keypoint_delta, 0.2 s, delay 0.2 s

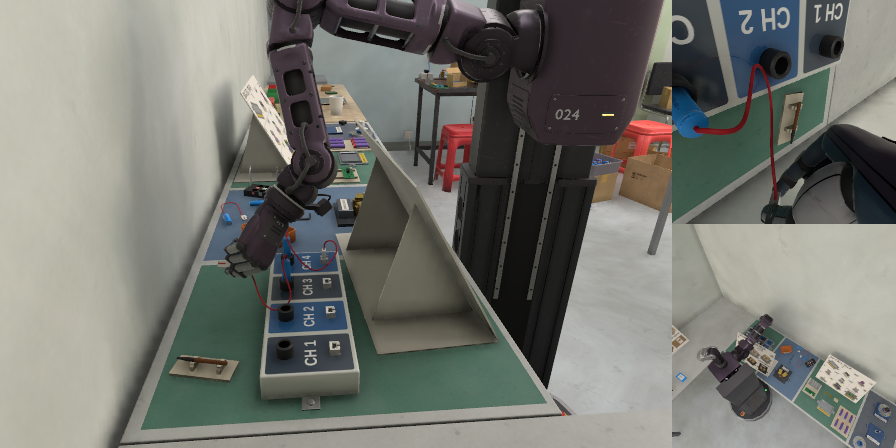R -164 356 638, -79 53 30, 0 49 -87, 2, tips 13 29 104, 13 50 105, 6 38 53, -8 35 47, -18 35 43. Base. Camera 460, 0 41 91, 100 0 0

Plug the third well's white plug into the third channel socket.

R512483496485440522486448541t501512496i502488496m500500500r499501499l500499501 B500500500
